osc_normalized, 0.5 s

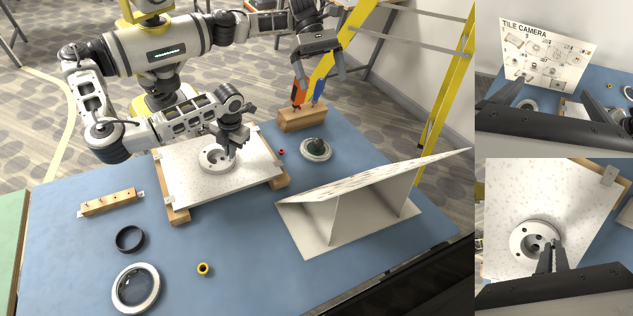R 374 55 116, 0 1 -100, 92 40 0, 8. L 453 297 338, 76 -13 -64, -17 -99 0, 110. Base. Camera 814 -197 705, -54 34 -77, 53 85 1

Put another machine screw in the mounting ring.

[-0.006, 0.003, -0.076, 0.000, 0.000, 0.000, 1.00, 0.000, 0.000, 0.000, 0.000, 0.000, 0.000, -1.00, 0.000, 0.000, 0.000]
